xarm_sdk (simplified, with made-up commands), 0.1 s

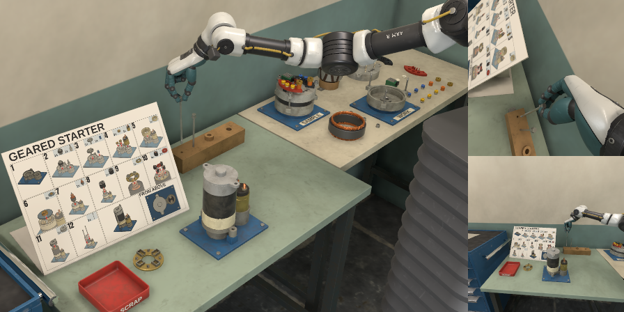R 489 -673 234, 0 0 -100, 87 -49 0, 3, tips 15 38 125, 24 56 126, 7 56 125, -10 42 60, -22 40 55. Base. Camera 1203 754 1107, -44 -70 -56, -86 50 5
arm.set_servo_cartesian([488.8, -673.1, 234.4, -179.9, -0.2, 60.5])
arm.set_gripper_position(24)
arm.move_thumb(15.3, 38.3, 124.6)
arm.move_index(24.3, 55.8, 125.8)
arm.move_middle(6.6, 56.3, 125.4)
arm.move_ring(-10.0, 41.9, 60.2)
arm.move_little(-21.9, 40.4, 54.8)
base.move(0.0, 0.0, 0.0)

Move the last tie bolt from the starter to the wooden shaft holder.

arm.set_servo_cartesian([490.3, -670.1, 221.5, -179.9, -0.2, 60.5])
arm.set_gripper_position(0)
arm.move_thumb(16.2, 44.2, 122.9)
arm.move_index(23.7, 52.9, 124.8)
arm.move_middle(5.8, 52.2, 124.2)
arm.move_little(-20.9, 40.4, 54.8)
base.move(-0.1, 0.1, 0.0)
